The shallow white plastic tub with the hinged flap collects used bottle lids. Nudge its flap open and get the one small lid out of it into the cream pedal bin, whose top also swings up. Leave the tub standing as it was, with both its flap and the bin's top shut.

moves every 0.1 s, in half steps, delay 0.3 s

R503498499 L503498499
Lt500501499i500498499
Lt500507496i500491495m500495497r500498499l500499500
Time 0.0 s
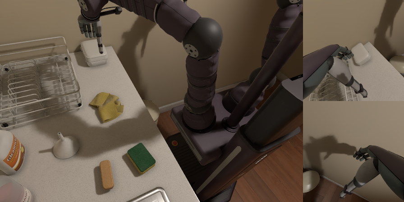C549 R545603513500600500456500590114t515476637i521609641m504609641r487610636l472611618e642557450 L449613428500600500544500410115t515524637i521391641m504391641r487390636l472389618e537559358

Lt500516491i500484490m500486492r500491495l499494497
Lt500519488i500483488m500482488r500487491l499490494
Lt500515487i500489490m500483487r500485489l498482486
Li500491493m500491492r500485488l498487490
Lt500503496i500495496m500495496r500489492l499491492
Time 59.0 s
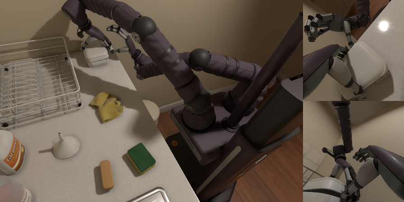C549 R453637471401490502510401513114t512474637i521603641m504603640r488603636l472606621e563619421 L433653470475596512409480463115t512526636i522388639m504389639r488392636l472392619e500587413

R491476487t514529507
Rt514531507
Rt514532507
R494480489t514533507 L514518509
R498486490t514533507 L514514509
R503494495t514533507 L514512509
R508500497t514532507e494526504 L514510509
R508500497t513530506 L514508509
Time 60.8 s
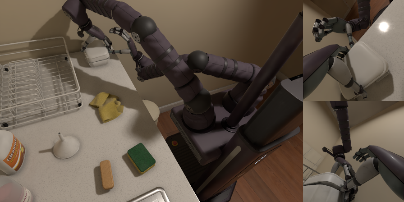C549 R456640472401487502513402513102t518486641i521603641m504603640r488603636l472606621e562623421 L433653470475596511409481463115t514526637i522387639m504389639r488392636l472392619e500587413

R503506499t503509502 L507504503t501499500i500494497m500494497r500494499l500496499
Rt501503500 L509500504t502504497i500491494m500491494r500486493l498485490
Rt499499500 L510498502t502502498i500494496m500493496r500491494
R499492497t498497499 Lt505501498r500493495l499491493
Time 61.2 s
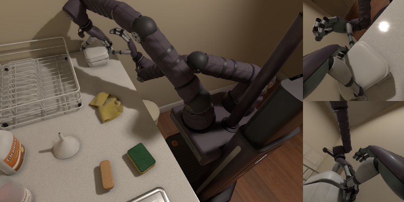C549 R456641472401486501514402513094t521494643i521603641m504603640r488603636l472606621e562624422 L434654470475596510409480463115t513536631i522385637m504386638r488389635l472390618e500586414

R499490497t497495499 L506498501t502499499m500498499l500496497
R499488497t497495498 L506496501t499499500i499500500l500496497
R501488498t497495498 Lt499499500
Rt497495499
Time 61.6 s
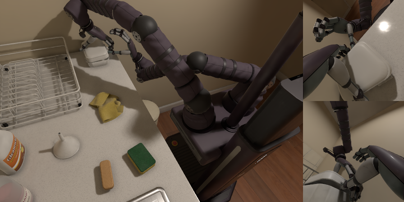C549 R456641472401485501515402514097t520491642i521603641m504603640r488603636l472606621e562624422 L434654471475596510409480463115t516539628i522379634m504379634r488378629l471381613e501586413

L504498500l500499499
R503496499t498498499 Lt498500501
Rt499498499
Lt500500501l500497498
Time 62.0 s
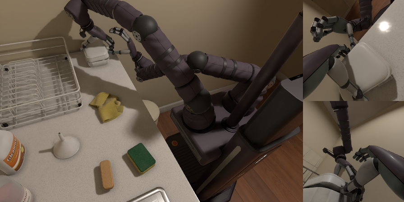C549 R455639472401484501516402514105t516483640i521603641m504603640r488603636l472606621e562624422 L435654471475596510409480463115t516538628i521379633m504378633r488378628l471379611e501586413

Rt500498500 Lt503500500
R501496498 Lt502500500
R499490497498500499500t500498499 L501498498
R495486497492498498500t500497499 Lt501500500
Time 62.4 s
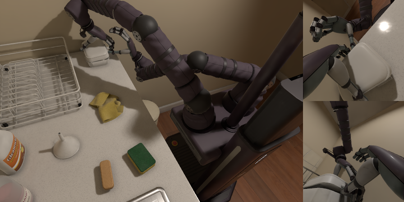C549 R455639472401484501516402514105t515482640i521603641m504603640r488603636l472606621e562623422 L435654471475596510409480463115t515538629i521379633m504378633r488378628l471378611e501585413

R490482498486498496500 L499498497
R488480501477496494500
R487480505469496490500t501502501 L500496496
R488482508461496489500 L500494496
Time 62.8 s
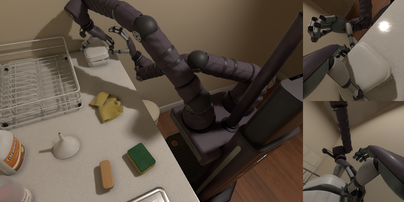C549 R454638472401486501514403517109t514479638i521603641m504603640r488603636l472606621e562622422 L435654471475596510409480463115t516538629i521379633m504378633r488378628l471377610e501586413

R488484508458498487500t501503501 L497494497
R490486507456498486500 L497492497
R490490507456498486500t501502501 L495490496t499499501
R494496508456500486500 L495486496
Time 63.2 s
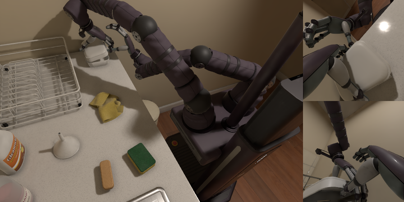C549 R451635473400492501508408538108t514480639i521603641m504603640r488603636l472606621e564614422 L434653471475596510409480463115t517538629i521379633m504378633r488378628l471377610e501586413

R496498509458500487500e516460503 L495484496t499499501
R498500508467500489500 L497486497
R501498503483500494500
hold
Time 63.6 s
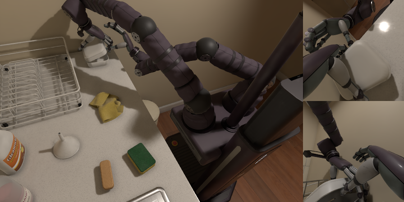C549 R450635475400501502500421561106t515482640i521603641m504603640r488603636l472606621e568605423 L433652470475596510409480463115t516537630i521379633m504378633r488378628l471377610e500587414

hold
L503486495t500501499i500499499m500499500r500499500l500499499
L502470490
L501444483
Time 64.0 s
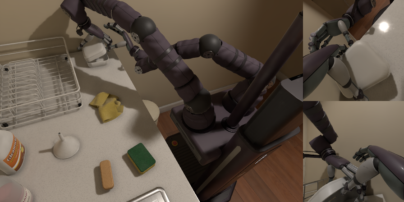C549 R449635475400504501498426567106t515482640i521603641m504603640r488603636l472606621e569603423 L432651470475596510409480463115t515537630i521379633m504378633r488378628l471377610e500587414

Rt501500499 L503422475
L505402465
Rt501500499 L511394452500498500500
Rt500499500 L521398439500492500500
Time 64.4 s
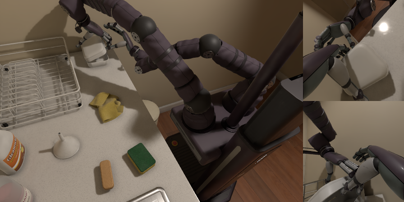C549 R449635475400504501498426567106t515482639i521603641m504603640r488603636l472606621e569603423 L432643468475596511409480463115t515538629i521378633m504378633r488377628l471379611e500586412

R503496499t500499500 L532406427500482500500
R497488497503500499500t500496498 L540430424500472500500
R491474496507500499500t500495498 L543454425500462500500
R480454491515502496500t501496498 L542474429500458500500
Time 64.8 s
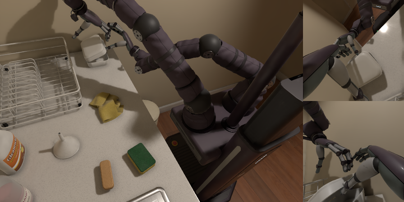C549 R449635475400503501498425567107t515481639i521603641m504603640r488603636l472606621e569603423 L434626458474596510411480459115t515538629i521378633m504378633r488377628l471379611e504579406

R472440489520502494500t502497499 L540480433501456498500
R464434483528502493500 L536482437503456495500
R456436480532502493500 L532482440503456493500
R447444476536502493500t499500500 L526484444505456489500
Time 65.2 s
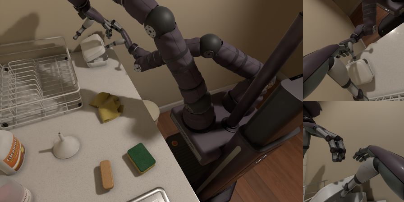C549 R447631474400505502498422563112t516475636i521603641m504603640r488603636l472606621e569602422 L440620447473596504421480442115t515538629i521378633m504378633r488377628l471379611e512569394

R443452471539502492500t498503502 L523484447507458485500
R439462470540500494500t498504502 L516486450510458483500
R437470469539500496500t499504502 L513486453510460483500
R435480468537500497500t500505502 L510488454510460483500
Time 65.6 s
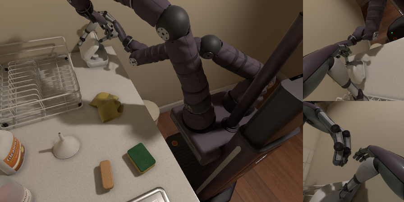C549 R437620470401510505493410544113t515475637i521603641m504603640r488603636l472606621e568605422 L446618435478598500441486420115t515538629i521378633m504378633r488377628l471379611e522562379

R438488467532500497500 L510488454511462481500
R451492473525500498500 L511488452513460482500
R465496480517498501500 L513488453513462482500
R492500490 L512488455510464483500
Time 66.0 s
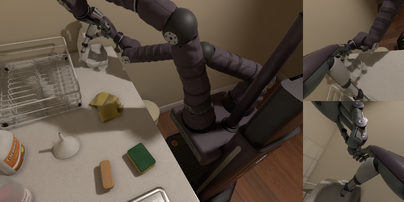C549 R425616465401511507491403523107t515481639i521603641m504603640r488603636l472606621e564615424 L448616427489599502461497408115t515538629i521378633m504378633r488377628l471379611e526561373

R518506499504498502500 L510488459509468484500
R553514509e512450468 L507492470508474488500
R581520515e522430453 L507492479505482494500
R606526518500500500500e527422446
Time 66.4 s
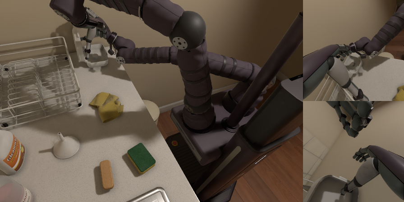C549 R421617463401510507491402515106t515482640i521603641m504603640r488603636l472606621e562622426 L450614420498600507483507402115t515538629i521378633m504378633r488377628l471378611e530560367

R620528522e531424453
R629526522e532430460 L503498499500500500500
R630524523e531440466
R631520521e531446470
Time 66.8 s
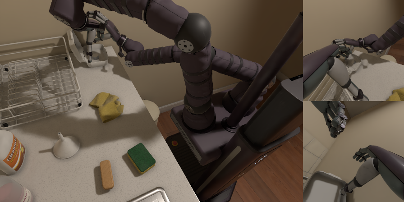C549 R437621466401510507491401515106t515482640i521603641m504603640r488603636l472606621e566609417 L451614418501600509491509401115t515538629i521378633m504378633r488377628l471378611e532559364

R631516521e531450475
R632514519e529454480
R632512519e527460484
R632512519e526464488
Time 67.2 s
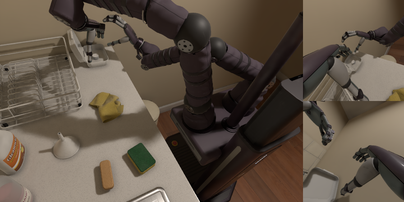C549 R459625470401510507491401515106t515482640i521603641m504603640r488603636l472606621e572598412 L451614418501600509491509401115t515538629i521378633m504378633r488377628l471378611e532560365

R631512521e521470492
R624512518
R611512516
R585508513
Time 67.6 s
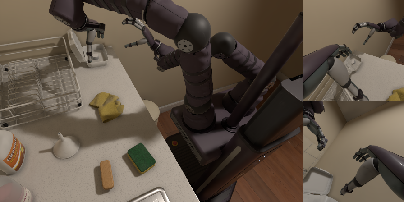C549 R479627473401510508491402515106t515482640i521603641m504603640r488603636l472606621e576593410 L451614418501600509491509401115t515538629i521378633m504378633r488377628l471378611e532560365

R558506509
R531502504
hold
hold
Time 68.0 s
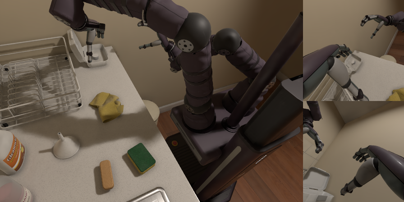C549 R497629475401511507491402515106t515482640i521603641m504603640r488603636l472606621e579589410 L451614418501600509491509401115t515538629i521378633m504378633r488377628l471378611e532559365

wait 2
Lt500498501i499502501m499508501r500502500
Lt500495504i497506504m499537499r500526503l499506504
Lt502491506i496510506m501574475r501568489l499550512
Lt502490506i496510506m503571453r502579460l503583487
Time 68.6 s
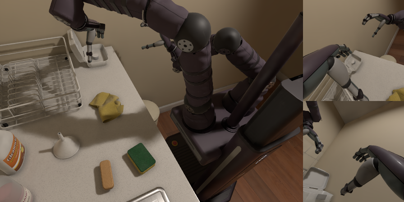C549 R499629476401510507491402515106t515482640i521603641m504603640r488603636l472606621e579588410 L451614418501600509491509401115t515538629i521378633m504378633r488377628l471378611e532559365

Lt500492504i497507504m502541453r503555445l507574449
Lt498496502l511532446
Lm501503491l503504468
Lr501501492
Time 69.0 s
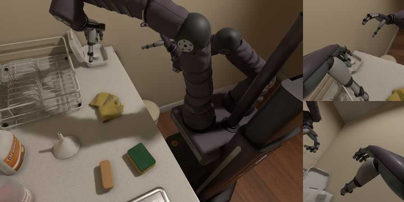C549 R499629476401510507491402515106t515482640i521603641m504603640r488603636l472606621e579588410 L451614418501600509491509401094t517529635i517387639m505453607r489447614l466437621e532559365

Rt501500500 Ll500499495
Rt521513503i501509498m500504501r500501500
Rt554543497i502521495m500518501r499511500l500503498 Ll500500499
Rt566578476i504542481m500541496r498528496l496512493
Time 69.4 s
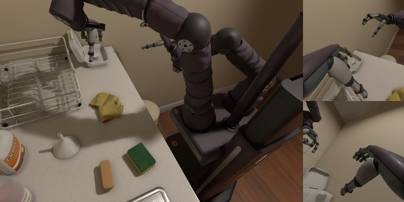C549 R499629476401510507491402515106t515482640i521603641m504603640r488603636l472606621e579588410 L451614418501600509491509401083t515525637i515391641m507465581r491468572l478469564e532559365

Rt540599453i504538479m500556478r496543486l491521486
Rt493590449i504530477m500538482r496541478l489520484
Rt475554468m500518487r497521486l491517484
Rt486518489m500508493r498509491l497504495
